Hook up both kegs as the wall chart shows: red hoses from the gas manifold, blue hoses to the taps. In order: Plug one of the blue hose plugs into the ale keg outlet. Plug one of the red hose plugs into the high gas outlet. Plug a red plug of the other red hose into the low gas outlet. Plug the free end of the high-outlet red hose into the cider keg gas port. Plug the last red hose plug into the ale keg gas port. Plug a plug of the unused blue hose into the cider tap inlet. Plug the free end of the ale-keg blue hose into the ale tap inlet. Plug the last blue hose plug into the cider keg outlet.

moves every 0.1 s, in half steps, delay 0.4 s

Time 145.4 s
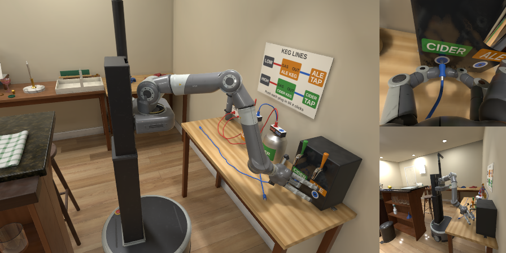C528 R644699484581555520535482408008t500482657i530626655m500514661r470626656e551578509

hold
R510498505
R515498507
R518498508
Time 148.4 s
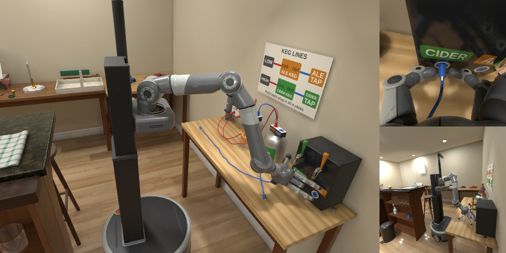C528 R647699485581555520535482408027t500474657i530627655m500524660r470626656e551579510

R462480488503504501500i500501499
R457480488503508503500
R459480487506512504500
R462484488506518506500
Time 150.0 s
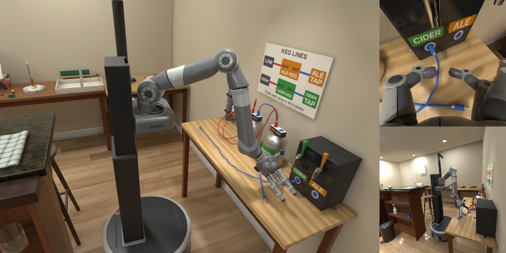C528 R626692479574567490484502401025t500474657i530625657m500523660r470625657e545557518

R483496495510532511500
R486496497510532511500
R486496497510532511500
R485496495510532511500
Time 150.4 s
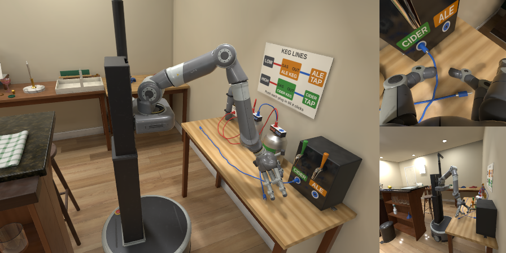C528 R623691477564574479460509409025t500474657i530625657m500523660r470625657e543553524

R485496495510534511500
R483496495511534513500
R486494497510532511500
R485494495510532511500
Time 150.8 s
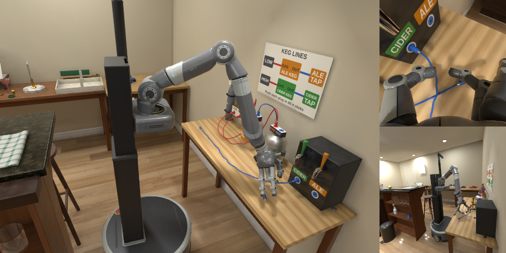C528 R619690477553580472440512421025t500474657i530625657m500523660r470625657e542550528

R486496497510532511500
R486498497512532510500
R484498497512532510500e504506494
R483496493510532511500e506508494
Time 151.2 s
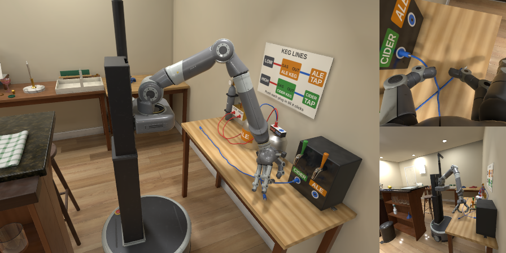C528 R615690475537587467419512442025t500474657i530625657m500523660r470625657e542549531

R485496493511532513500
R485496495511532513500
R486496497512532510500
R486500497512532509500
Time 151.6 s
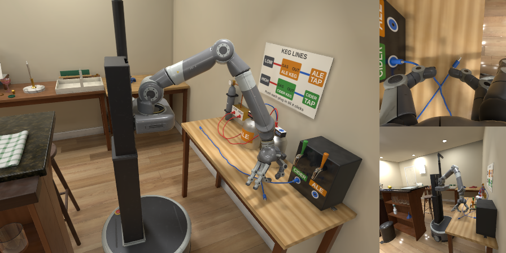C528 R612689475523592468408510463025t500474657i530625657m500523660r470625657e542550532

R485508495510528509500
R490514495507522508500
R492518496506516506500
R493518498504512505500
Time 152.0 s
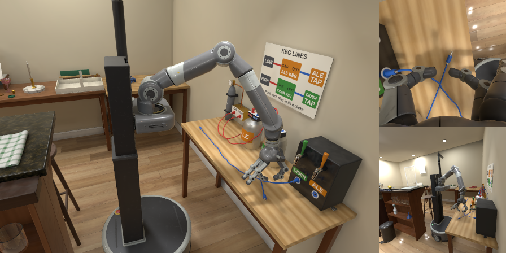C528 R608688474507596472401504487025t500474657i530625657m500523660r470625657e544553531

R497516499
R500514500
R500508500502500499500
hold
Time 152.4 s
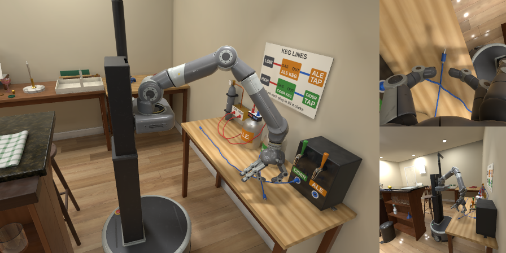C528 R605691473496598479400497509025t500474657i530625657m500523660r470625657e546558528

R500500500
hold
R500502500
R499510496500502500500
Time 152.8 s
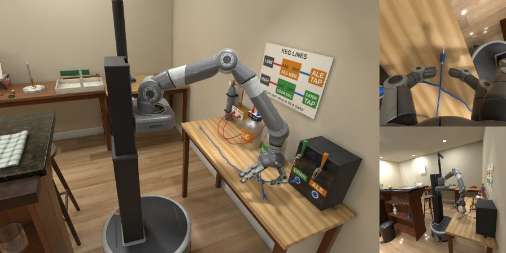C528 R604694473494598480401496511025t500474657i530625657m500523660r470625657e547560528

R496522495498504501500
R495540491498506501500
R496552489500508500500
R495556487
R496554489499504498500
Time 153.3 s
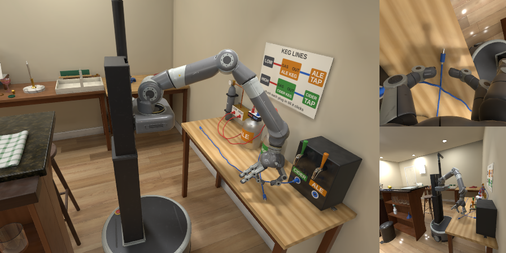C528 R604695473494598480401496512025t500474657i530625657m500523660r470625657e548561527

R497542492
R499532496e504520488
R499520498500500500500
R500508500
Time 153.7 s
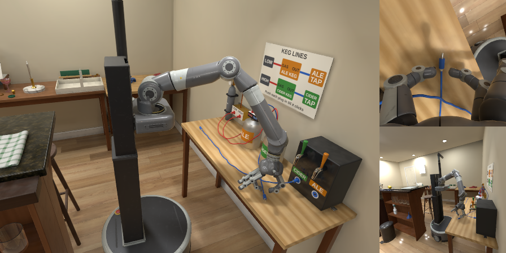C528 R603704471492598480402496517025t500474657i530625657m500523660r470625657e551569526

R499504503t500500501
hold
hold
R498506501t500504501m500495500
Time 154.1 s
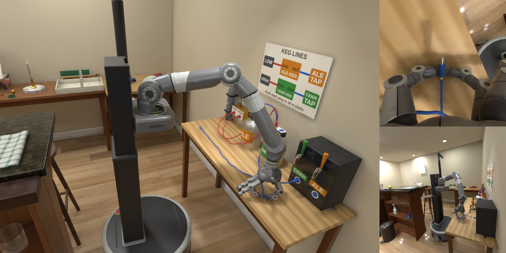C528 R603713469492598480402496518025t500475657i530625657m500523660r470625657e552575523

hold
Rm500495500
Rt500503501m500495500
Rm500495500
Rt500503501m500495500
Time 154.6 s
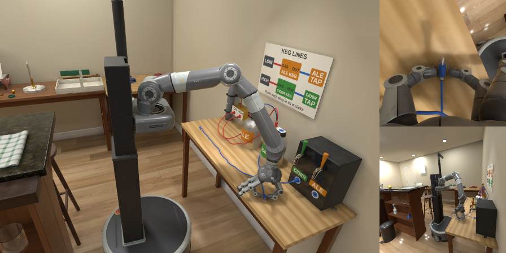C528 R603713469493598480402496518024t500475657i530625657m500523660r470625657e552575523

Rt500498501m500499500
Rt500506497i500496503m500488493r500498502
Rt500514492i500493506m500476484r500495505
Rt500521487i500493506m500469476r500491508
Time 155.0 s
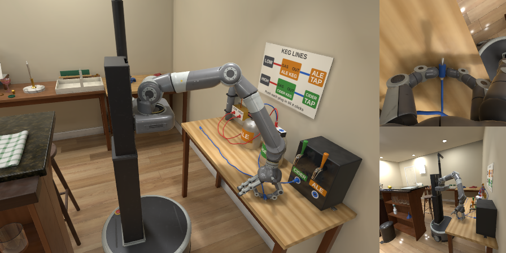C528 R603713469493598480402497518014t500479657i530625657m500517660r470625657e552575523

Rt500520488i500492506m500471478r500491507
Rt500521488i500492506m500469478
R501504502t500520489i500492506
Ri500492505r500492506
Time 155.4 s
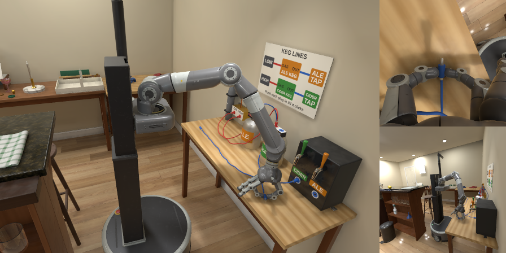C528 R603713469493598480402497518009t500480656i530622659m500513658r470623658e552575523

Ri500492505m500468477
Ri500492505
Ri500492505r500492506
Ri500492504
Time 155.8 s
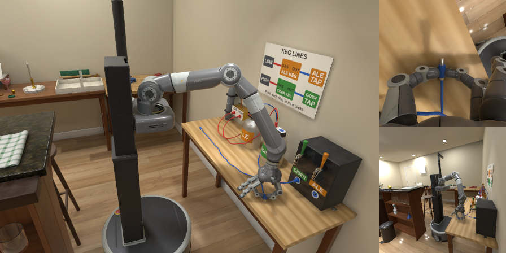C528 R603713469492598480402495518007t500482656i530612667m500513659r470620661e552575523

hold
R501500502
R501494502i500497501
R500480500499498496500
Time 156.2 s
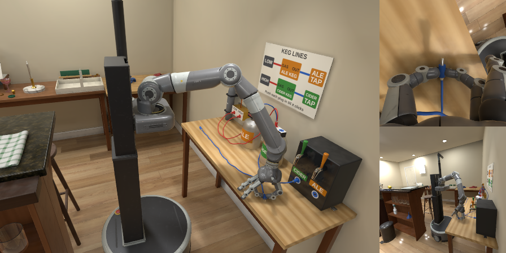C528 R603713469491598480402495518007t500482656i530604672m500513659r470620661e552575523

R499470498499494496500r500492506
R497466497497488497500t500519489i500498501m500470479r500492505
R494470496495482498500t500516491i500495502m500474483r500492505
R495482491494474496500t500512494i500491503m500478487r500492505
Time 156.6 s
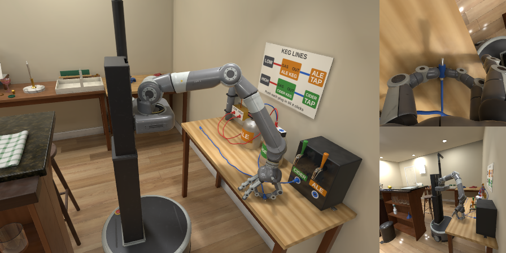C528 R603712469491598481402495518007t500482656i530597675m500513659r470617663e552575523

R492492490494468494500t500510495i500495502m500481489r500492505
R489498487494466494500t500513493i500501500m500478486r500491504
R491498488494466494500t500515491i500504499m500475483r500495502
R491500488494464494500t500518489i500504498m500472480r500497501
